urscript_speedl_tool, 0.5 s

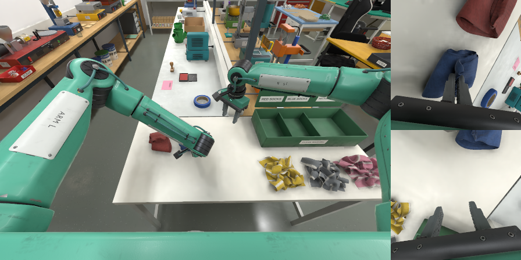R 154 465 484, 0 100 0, -64 0 77, 50. L -27 599 438, -24 76 60, -30 -65 70, 5. Base. Head 0 49. Camera 640, 0 75 66, 100 0 0

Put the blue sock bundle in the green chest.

speedl(in_tool([0.000, 0.000, 0.000, 0.00, 0.00, 0.00]), a=5) # right
rq_move(138) # right
speedl(in_tool([0.000, -0.009, -0.007, 0.00, 0.00, 0.00]), a=5) # left
rq_move(217) # left
set_base([0.000, 0.000, 0.000])
set_head([0.00, 0.00])
